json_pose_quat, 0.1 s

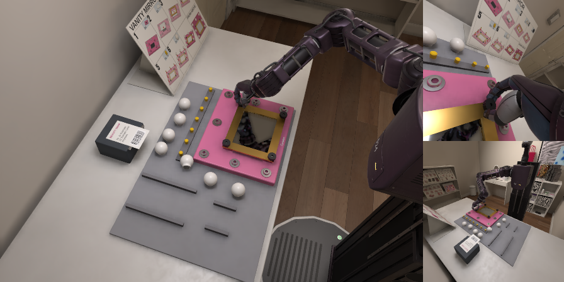R 489 -272 64, 0 0 -100, 72 -70 0, 18, tips 12 24 104, 22 53 105, 10 55 105, -8 36 47, -18 35 42. Base. Camera 374 517 943, 15 -55 -82, -95 -32 4
{"arm": {"position": [0.489, -0.272, 0.064], "rotation": [0.001, 0.921, 0.390, 0.001], "gripper": 0.018, "thumb": [0.012, 0.024, 0.104], "index": [0.022, 0.053, 0.105], "middle": [0.010, 0.055, 0.105], "ring": [-0.008, 0.036, 0.047], "little": [-0.018, 0.035, 0.042]}, "base": [0.000, 0.000, 0.000]}

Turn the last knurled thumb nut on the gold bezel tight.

{"arm": {"position": [0.489, -0.270, 0.064], "rotation": [0.000, 0.922, 0.387, 0.000], "gripper": 0.005, "thumb": [0.012, 0.023, 0.104], "index": [0.022, 0.054, 0.105], "middle": [0.010, 0.057, 0.105], "ring": [-0.009, 0.036, 0.047], "little": [-0.018, 0.035, 0.043]}}
